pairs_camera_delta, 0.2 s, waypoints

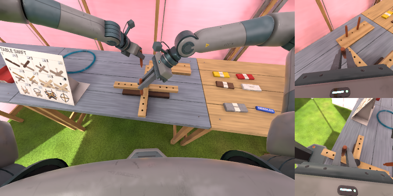R -33 -64 509, -65 49 58, -12 -82 55, 16. L -39 -264 646, 41 -2 91, 79 51 -34, 17. Base. Camera 577, 0 -56 -83

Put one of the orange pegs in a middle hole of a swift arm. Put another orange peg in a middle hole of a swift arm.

R: position x=+3 y=+15 z=-9 grip=-16 | L: position x=+15 y=+9 z=-6 grip=-17 | base forward=+0 left=+0 turn_left=+0.0
